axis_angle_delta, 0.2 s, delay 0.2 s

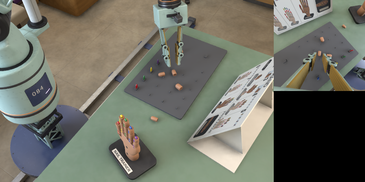R 580 395 75, 24 -23 -94, -69 -72 0, 30. Base. Camera 972 -414 968, -37 51 -78, 84 55 -5

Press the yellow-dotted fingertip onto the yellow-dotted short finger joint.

position: 0.9 -0.6 -3.2; rotation: 0.56 0.71 -0.43 1.2
base: 0.0 0.0 0.0
